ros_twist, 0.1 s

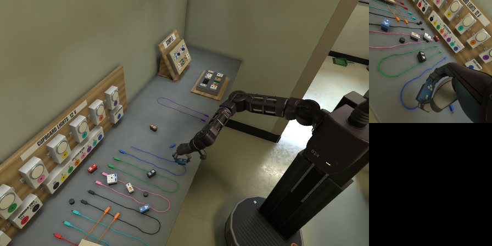R 525 -409 80, 0 0 -100, 79 -62 0, 40, tips 12 11 105, 20 63 105, 5 63 105, -8 34 49, -18 33 45. Base. Camera 980 130 1026, -45 -56 -70, -83 55 10

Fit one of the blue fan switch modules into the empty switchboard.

twist: {linear: {x: -0.001, y: 0.001, z: 0.095}, angular: {x: 0.00, y: 0.00, z: 0.00}}
gripper: {position: 0.025}
thumb: {thumb_x: 0.000, thumb_y: 0.000, thumb_z: 0.000}
index: {index_x: 0.000, index_y: 0.000, index_z: 0.000}
middle: {middle_x: 0.000, middle_y: 0.000, middle_z: 0.000}
ring: {ring_x: 0.001, ring_y: 0.005, ring_z: -0.009}
little: {little_x: 0.000, little_y: 0.000, little_z: 0.000}
cmd_vel: {linear: {x: 0.000, y: 0.000}, angular: {z: 0.00}}
